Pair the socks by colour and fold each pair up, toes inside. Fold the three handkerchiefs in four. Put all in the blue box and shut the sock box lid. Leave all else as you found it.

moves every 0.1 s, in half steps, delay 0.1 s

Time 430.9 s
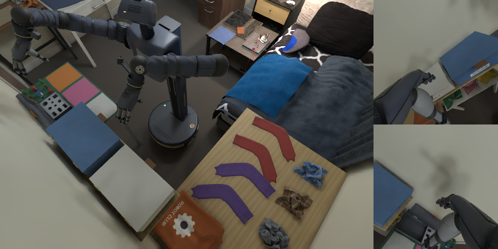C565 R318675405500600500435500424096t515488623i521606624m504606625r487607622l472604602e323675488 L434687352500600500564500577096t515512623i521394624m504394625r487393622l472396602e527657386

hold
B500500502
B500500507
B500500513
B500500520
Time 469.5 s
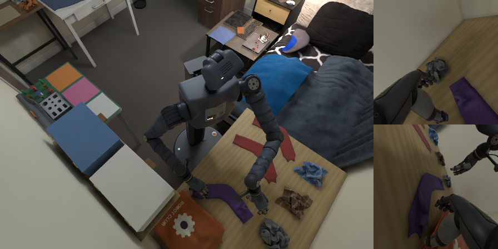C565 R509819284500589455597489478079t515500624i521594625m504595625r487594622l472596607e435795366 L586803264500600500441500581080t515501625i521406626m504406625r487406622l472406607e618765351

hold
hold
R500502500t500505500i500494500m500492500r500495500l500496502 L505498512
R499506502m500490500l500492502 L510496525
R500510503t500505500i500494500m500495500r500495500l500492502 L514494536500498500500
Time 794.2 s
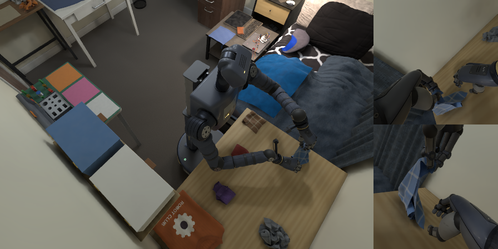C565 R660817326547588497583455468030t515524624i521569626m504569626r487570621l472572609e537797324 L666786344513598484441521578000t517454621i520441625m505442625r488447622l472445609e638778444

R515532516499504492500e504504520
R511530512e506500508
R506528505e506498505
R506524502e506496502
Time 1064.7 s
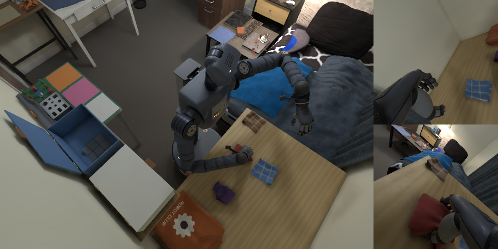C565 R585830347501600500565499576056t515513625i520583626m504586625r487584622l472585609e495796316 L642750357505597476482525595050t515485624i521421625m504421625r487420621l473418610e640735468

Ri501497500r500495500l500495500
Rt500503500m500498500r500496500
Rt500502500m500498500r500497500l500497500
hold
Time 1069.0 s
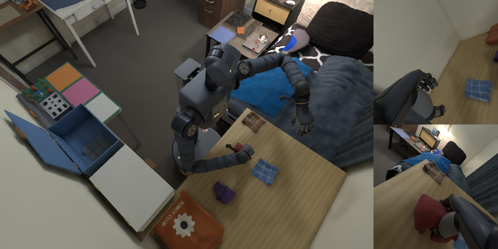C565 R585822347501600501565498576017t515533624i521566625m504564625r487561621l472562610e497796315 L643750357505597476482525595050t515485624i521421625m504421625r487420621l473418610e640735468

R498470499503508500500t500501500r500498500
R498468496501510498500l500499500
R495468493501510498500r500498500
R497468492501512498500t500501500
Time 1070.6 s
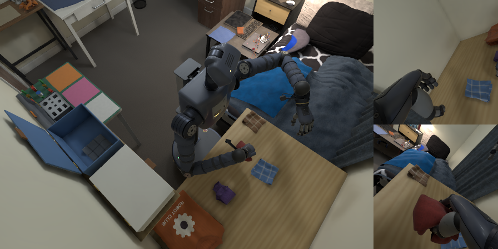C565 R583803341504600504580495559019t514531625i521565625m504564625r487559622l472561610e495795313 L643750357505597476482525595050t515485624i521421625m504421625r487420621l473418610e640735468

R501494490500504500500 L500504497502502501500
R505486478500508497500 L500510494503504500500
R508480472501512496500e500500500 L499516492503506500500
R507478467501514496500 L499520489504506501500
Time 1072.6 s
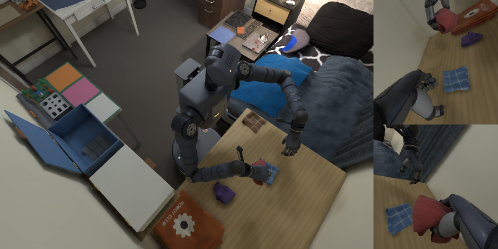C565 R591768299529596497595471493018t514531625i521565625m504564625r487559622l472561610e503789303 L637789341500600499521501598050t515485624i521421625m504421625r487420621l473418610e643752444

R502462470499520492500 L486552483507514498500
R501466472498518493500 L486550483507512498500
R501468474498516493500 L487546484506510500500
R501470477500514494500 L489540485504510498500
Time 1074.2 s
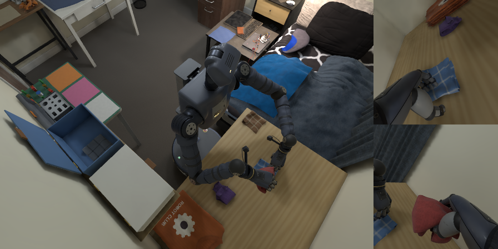C565 R592756289536593490589462474018t514531625i521565625m504564625r487559622l472561610e508785300 L628824331504599510541489590050t515485624i521421625m504421625r487420621l473418610e636765425

L499532502
L499524502
L500514500
L500508503
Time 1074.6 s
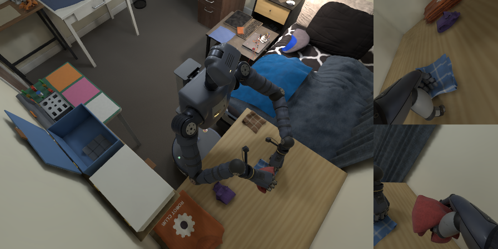C565 R592755289536593490589462474018t514531625i521565625m504564625r487559622l472561610e508785300 L628829331504600509541490591049t515485624i521422625m504421625r487420621l473418610e635767425

L505508510
L510508516m500499500
L510508522
R500500500 L510508525
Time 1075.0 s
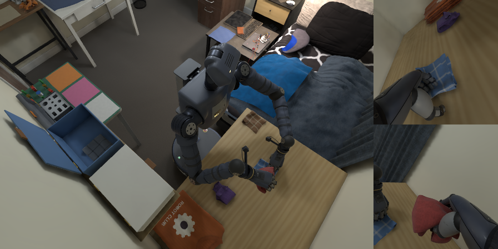C565 R592756289536593490589462474018t514531625i521565625m504564625r487559622l472561610e508785300 L629829333504600508541491591051t515486624i521419625m504420625r487420621l473418610e635766427

L507508519
hold
L503508505i500502500
Li501503500
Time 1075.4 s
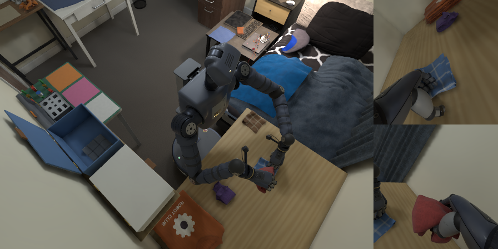C565 R592756289536593490589462474018t514531625i521565625m504564625r487559622l472561610e507785300 L630829334504600508541491591051t515486624i521419625m504420625r487420621l473418610e636766429

Lm500500501
hold
L505506515i500503500
L512508526
L515508531i500503500
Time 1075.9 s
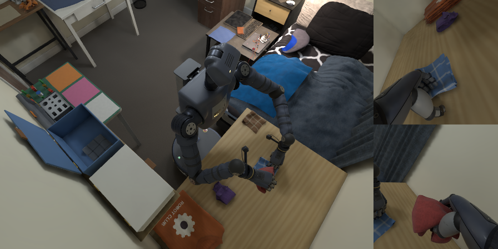C565 R592756289536593490589462474018t514531625i521565625m504564625r487559622l472561610e507785300 L630829335504600508541491591050t515486624i521420625m504420625r487420621l473418610e636766430

L515508531
L515508531
L515508531
L515508534i500501500
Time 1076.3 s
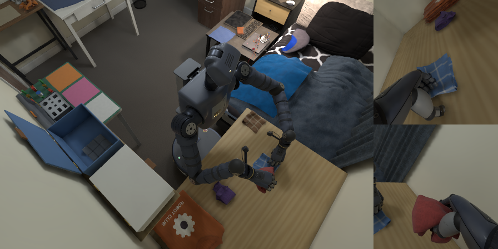C565 R592756289536593490589462474018t514531625i521565625m504564625r487559622l472561610e507785300 L633829341504600508541491591050t515486624i521422625m504420625r487420621l473418610e636765435

L515508534m499500500
L515508534i500500501
L515508534e505488525
L516508537
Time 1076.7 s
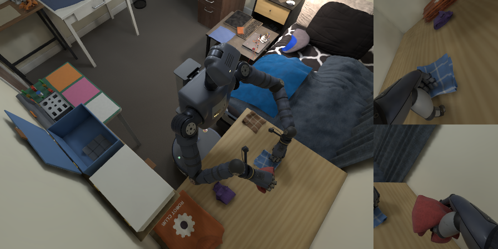C565 R592756289536593490589462474018t514531625i521565625m504564625r487559622l472561610e507785300 L637829348504600508541491591051t515486624i521420626m503420625r487420621l473418610e637763442

L516508537
L516508537i499503499m501500500
L518508537
L517508536
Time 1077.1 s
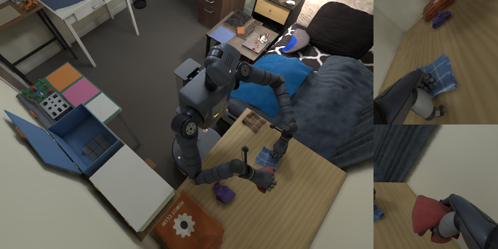C565 R592756289536593490589462474018t514531625i521565625m504564625r487559622l472561610e507785300 L639829354504600508541491591051t515486624i521420626m503420625r487420621l473418610e637761447

L516508537
L517506538i500502500
L517506538
L517506538i501502500
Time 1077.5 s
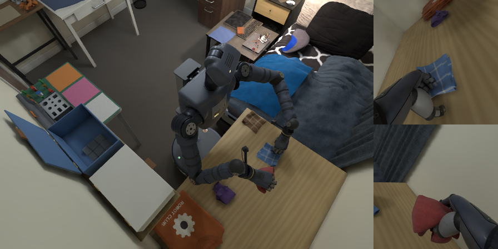C565 R592756289536593490589462474018t514531625i521565625m504564625r487559622l472561610e507785300 L643829362504600508541491591050t515486624i520421625m504420625r487420621l473418610e637759454

L517506538
L517506538
L517506538
L517506538m500501500
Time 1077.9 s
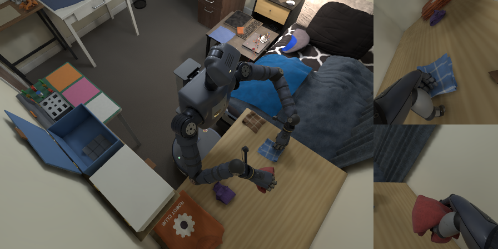C565 R592756289536593490589462474018t514531625i521565625m504564625r487559622l472561610e507785300 L646829368504600508541491591050t515486624i521421625m504420625r487420621l473418610e637757458

L517506538
L519506540
L519506540
L519506540
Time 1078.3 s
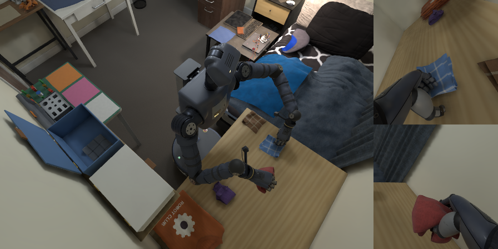C565 R592756289536593490589462474018t514531625i521565625m504564625r487559622l472561610e507785300 L650829376504600508541491591050t515486624i521421625m504421625r487420621l473418610e636755463

L519506540
L519506540i499501501m499500501
L519506540
L517506541
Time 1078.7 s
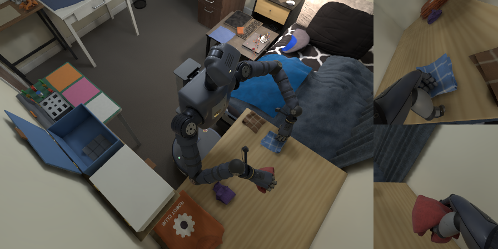C565 R592756289536593490589462474018t514531625i521565625m504564625r487559622l472561610e507785300 L653829383504600508541491591050t515486624i521421625m504421625r487420621l473418610e635752468

L517508541500500500500
L517512536490500505500i500503500m501500500
L516516527481500510500
L515516523475500513500i500503499
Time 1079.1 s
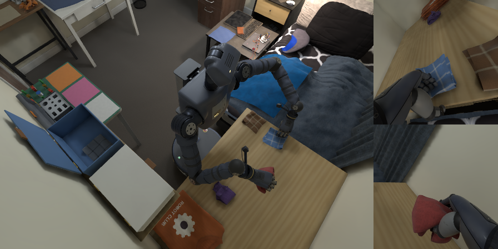C565 R592756289536593490589462474018t514531625i521565625m504564625r487559622l472561610e507785300 L657829391501600502541498591051t515486624i520420626m504421626r487420621l473418610e632751474

L513518522473500513500e491510508
L511518518473500513500e489516504
L511518518474500512500i501501500m500501500
L508518515473500513500m500502500
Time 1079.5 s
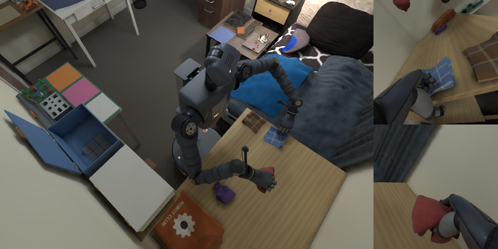C565 R592756289536593490589462474018t514531625i521565625m504564625r487559622l472561610e507785300 L659831394491598480541522589051t515486624i521422625m504419625r487420622l473418610e630754475

L510518513473500513500
L508516512473500513500
L505516510474500512500m499503500
L503516505474500512500
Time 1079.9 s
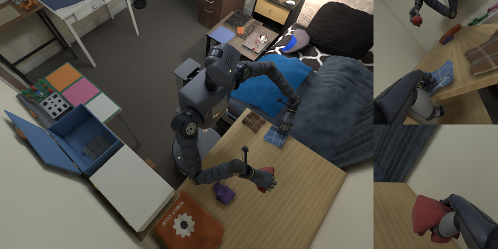C565 R592756289536593490589462474018t514531625i521565625m504564625r487559622l472561610e507785300 L660833395482591462538542583051t515486624i521421625m504419626r487420622l473418610e627761472

L503514505478500510500m500504499e485544469
L502510504486500507500e489528480
hold
Li499502500m500504500
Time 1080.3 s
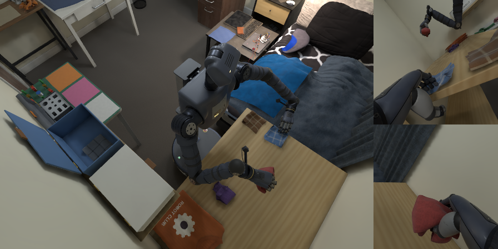C565 R592756289536593490589462474018t514531625i521565625m504564625r487559622l472561610e507785300 L661835396476582447534558574051t515486624i521420625m504420625r487420622l473418610e625769467

hold
hold
L500496500
L498490499e494498510
L494490492i500502500e489504509
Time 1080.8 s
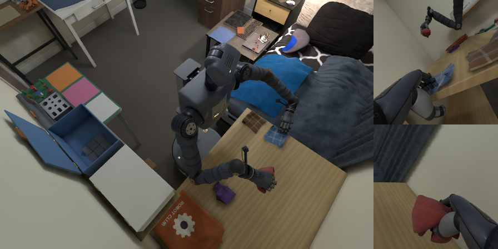C565 R592756289536593490589462474018t514531625i521565625m504564625r487559622l472561610e508785300 L661834396476582447534558574049t515486624i521422625m504422625r487420622l473418610e625768468

L486496483i500499500m500499500
L489506485m500498500
L495514493m500497500
L498510499
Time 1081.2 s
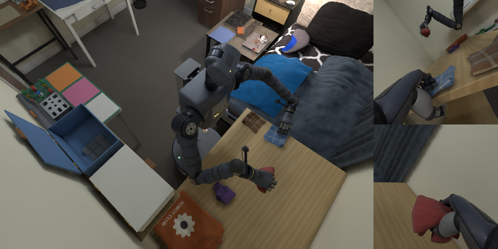C565 R592756289536593490589462474018t514531625i521565625m504564625r487559622l472561610e508785300 L659834393476582448534558574049t515486624i521421625m504422625r487420622l473418610e623770467

L499506502
L503504505
L508504509t500497500i501504500m500504500r500503500l500502500
L509502511t501492500i500505500m500502500r500505500l500505500
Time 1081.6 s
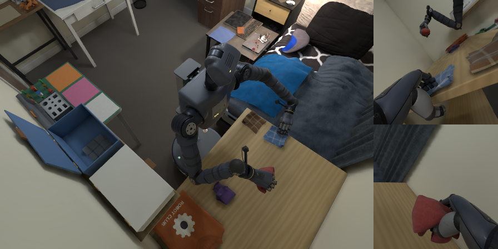C565 R592756289536593490589462474018t514531625i521565625m504564625r487559622l472561610e507785300 L659835393476581447534558574052t515486624i521420625m504419625r487420622l473418610e623770467

L508500509t500497500i500503500m500503500r500503500l500501500
L506500505t500497500i500505500m500505500r500504500l500503500
L503498500t500497500i500505500r500505500l500503500
Li500505500m500505500
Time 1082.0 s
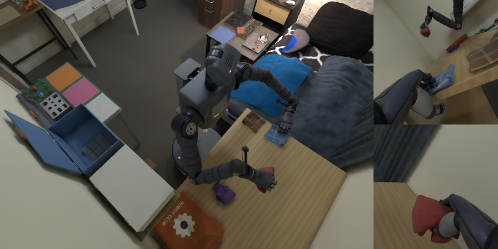C565 R592756289536593490589462474018t514531625i521565625m504564625r487559622l472561610e507785300 L660835395476581447534558574045t515481624i521422626m504421625r487424622l473421610e624770467

L500498500t500497500i500506500m500505500r500505500l500503500
L502498501t499497500i500506500m500505500r500504500l500503500
L503498500t499497500i500506500m500509500r500505500l500507500
L504496501t500496500i500507499m500506499r500504500l500504500
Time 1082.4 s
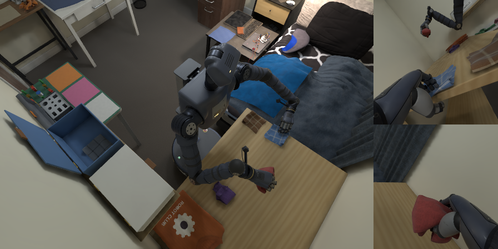C565 R592756289536593490589462474018t514531625i521565625m504564625r487559622l472561610e507785300 L660834395476582447534558574035t515477624i521427626m504426626r487431622l473426610e624770467

L503496503t500496500i500507499m500509499r500505500l500504500
L505494504t500496500i500506500r500505500l500505500
L505492504t500496500i500505500m500505500r500505500l500505500
L504486501t500496500i500505500m500505500r500505500l500506499
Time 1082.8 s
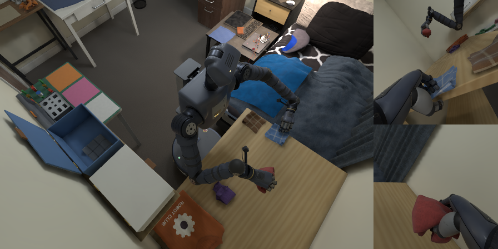C565 R592756289536593490589462474018t514531625i521565625m504564625r487559622l472561610e507785300 L661833395476582448534558574024t515473624i521434625m504433625r487437622l472432610e624769468

L503482500t500496500i500506500m500505500r500505500l500506499
L501488498t500496500i500505500m500505500r500505500l500506500
Lt500495500i500506500m500505500r500505500
Lt500495500i500506500m500505500r500506500l500505500
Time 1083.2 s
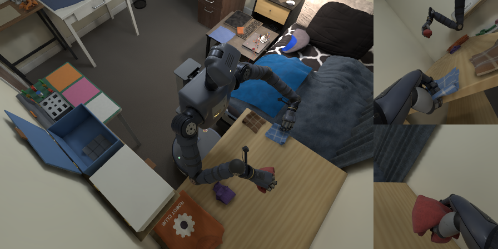C565 R592756289536593490589462474018t514531625i521565625m504564625r487559622l472561610e507785300 L662830395476582448534557574011t515467624i521442626m504440625r487444622l472440609e625768469

Lt500495500i500506500m500505500r500506500l500506500
Lt500495500i500506500m500505500r500506500l500505500
Lt500494500i500507499m500506500r501505500l500505500
Lt500492499i500508498m500507499l500505500
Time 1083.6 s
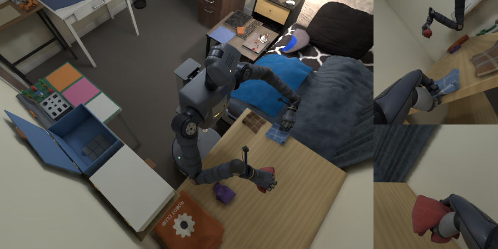C565 R592756289536593490589462474018t514531625i521565625m504564625r487559622l472561610e507785300 L662830395476582448534558574004t515464625i521446627m504445626r487451622l472447609e625768469

Lt500497499i500505499m500507499
Lt501485495i499509497m500504497r500501499l501502500
Lt502471489i498515494m501507496
Lt504460481i497521490m501510494
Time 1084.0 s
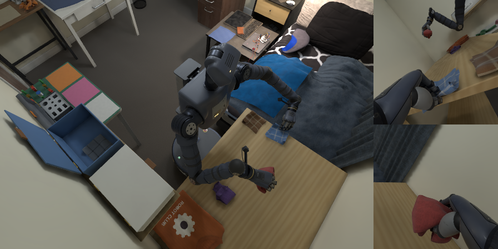C565 R592756289536593490589462474018t514531625i521565625m504564625r487559622l472561610e507785300 L662829395476582447534558574001t515464626i522448626m504448626r488453622l472451609e625768469

Lt505460480
Li496522490
L500504503t505461481
L499500502503500500500
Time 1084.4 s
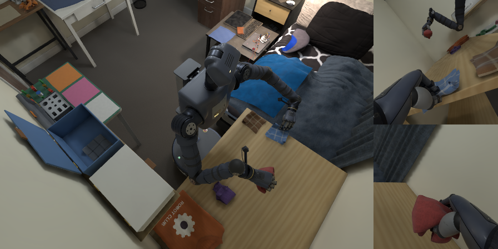C565 R592756289536593490589462474018t514531625i521565625m504564625r487559622l472561610e507785300 L662829395476582447534558574000t515463626i522449626m503448626r487452622l473451609e625768469

L498494499504500498500m502511494
L498488499504500498500m502512494
L497482497505500497500
L495476493507500498500
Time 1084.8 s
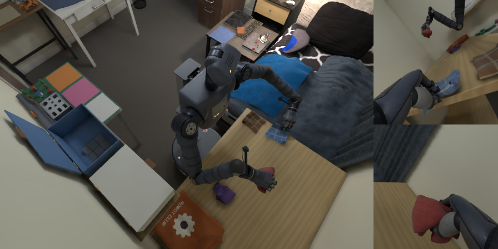C565 R592756289536593490589462474018t514531625i521565625m504564625r487559622l472561610e507785300 L662827395477583450535555576000t515463626i523449626m505447627r487452622l473451609e625766471

L494474492507498498500
L492472491508500497500
L492472491508500497500
L492472488507500495500
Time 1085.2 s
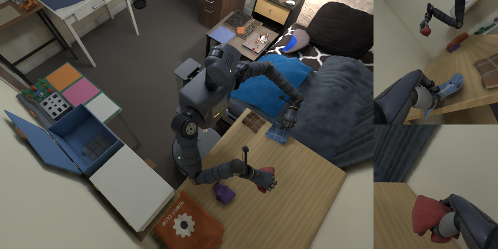C565 R592756289536593490589462474018t514531625i521565625m504564625r487559622l472561610e508785300 L660822393479587455536550579000t515463626i523449626m505447627r487452622l473451609e625762475

L492474488507500495500
L490474487508500497500
L490476487508500497500e511470509
L490478487508500497500e509474508
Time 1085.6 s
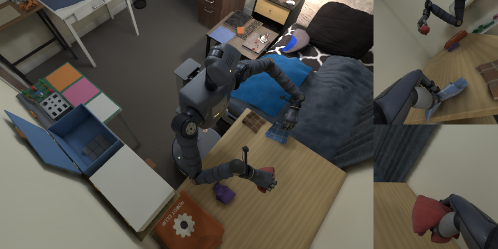C565 R592756289536593490589462474018t514531625i521565625m504564625r487559622l472561610e507785300 L658816390482590460537544582000t515463626i523449626m505447627r487452622l473451609e626757478

L490480487507500498500
L489484488505500497500
L492486491504500498500
L495490493503500500500
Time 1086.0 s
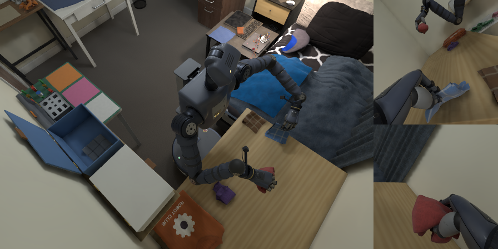C565 R592756289536593490589462474018t514531625i521565625m504564625r487559622l472561610e508785300 L656812388484592465538538584000t515463626i523449626m505447627r487452622l473451609e628752479

hold
hold
hold
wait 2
L495492496501498498500
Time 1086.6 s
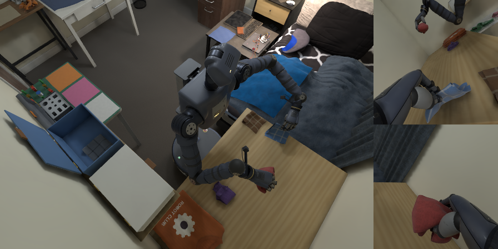C565 R592756289536593490589462474018t514531625i521565625m504564625r487559622l472561610e508785300 L656812387484593466538538584000t515463626i523449626m505447627r487452622l473451609e628752479

L492484491
L491480489504498498500
L490476487504496498500
L489472485504496498500
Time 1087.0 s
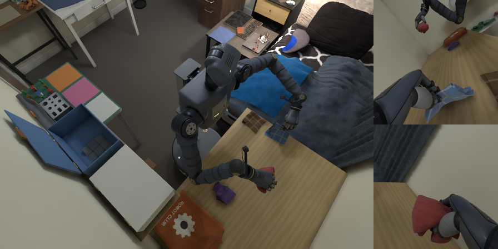C565 R592756289536593490589462474018t514531625i521565625m504564625r487559622l472561610e508785300 L655808386486593468537535586000t515463626i523449626m505447627r487452622l473451609e628750480

L487470484504496498500
L489468482504496498500
L489466482504494498500
L487462481503492500500
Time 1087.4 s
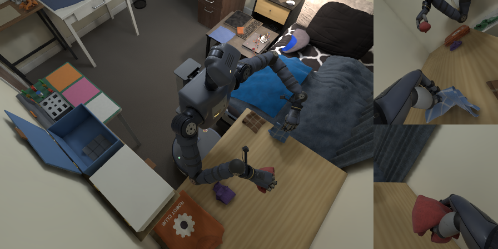C565 R592756289536593490589462474018t514531625i521565625m504564625r487559622l472561610e508785300 L652802382488595470534532588000t515463626i523449626m505447627r487452622l473451609e629746481

L487460484501488498500
L489456485500482500500
L490454484500478500500
L492454482500476500500
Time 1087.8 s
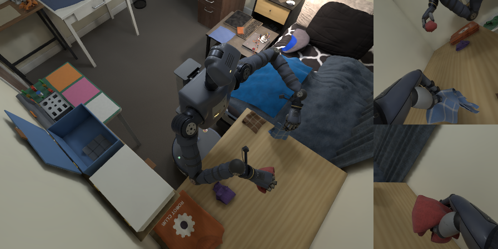C565 R592756289536593490589462474018t514531625i521565625m504564625r487559622l472561610e508785300 L650793378492595470524531592000t515463626i523449626m505447627r487452622l473451609e629741483

L493454481500476500500
L494452482500476500500
L494450482500476500500
L494450482500476500500
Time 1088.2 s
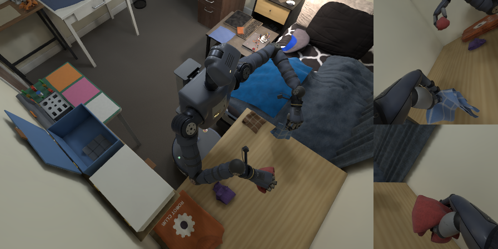C565 R592756289536593490589462474018t514531625i521565625m504564625r487559622l472561610e508785300 L649782374498595470507530595000t515463626i523449626m505447627r487452622l473451609e629734486

L494450482499474502500
L494450482499474502500
L494452482500476500500
L493454481498476499500
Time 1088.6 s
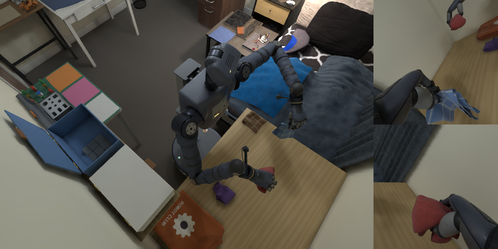C565 R592756289536593490589462474018t514531625i521565625m504564625r487559622l472561610e508785300 L648771370503595469489531595000t515463626i523449626m505447627r487452622l473451609e629731486

L494454482497476500500
L494454482497478500500
L494458482498478499500e514510480
L496460483498478499500
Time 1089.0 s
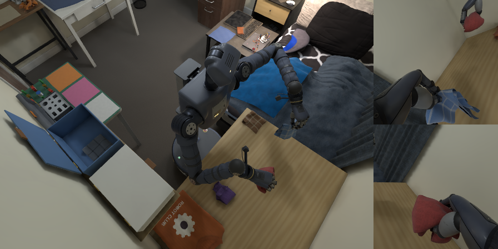C565 R592756289536593490589462474018t514531625i521565625m504564625r487559622l472561610e508785300 L647761366509595469473532591000t515463626i523449626m505447627r487452622l473451609e631732483

L495462485500480500500
L496464486499482502500
L496466486497484500500r501505498
L498470487498484499500
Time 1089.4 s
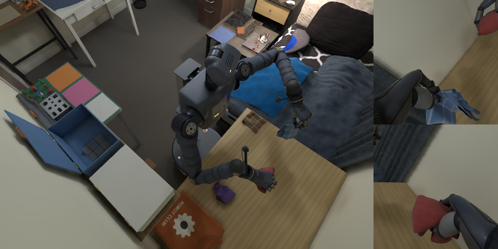C565 R592756289536593490589462474018t514531625i521565625m504564625r487559622l472561610e507785300 L646753363514594470460533585000t515463626i523449626m505447627r487452622l473451609e635736477

L496474489498486499500
L496478489500488500500
L497480492500490500500
L498488496
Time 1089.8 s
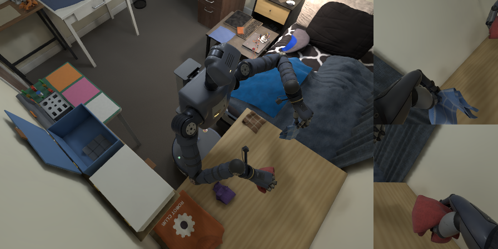C565 R592756289536593490589462474018t514531625i521565625m504564625r487559622l472561610e507785300 L646747360517594471451534580000t515463626i523449626m505447627r488455621l473451609e639739469

hold
hold
hold
hold
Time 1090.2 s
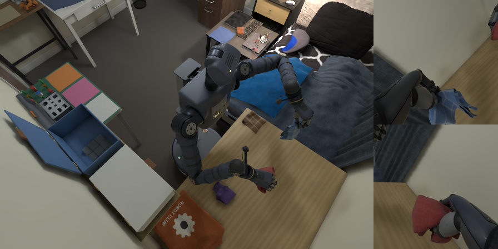C565 R592756289536593490589462474018t514531625i521565625m504564625r487559622l472561610e507785300 L646747360518594471451534580000t515463626i523449626m505447627r488455621l473451609e639739468

hold
hold
hold
Re512504510
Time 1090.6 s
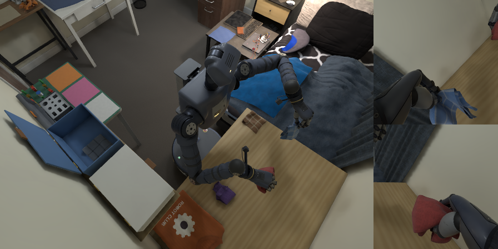C565 R592756289536593490589462474018t514531625i521565625m504564625r487559622l472561610e507785300 L646747360518594471451534580000t515463626i523449626m505447627r488455621l473451609e639739468

Re526512525
Re534514534
Re528510529
hold
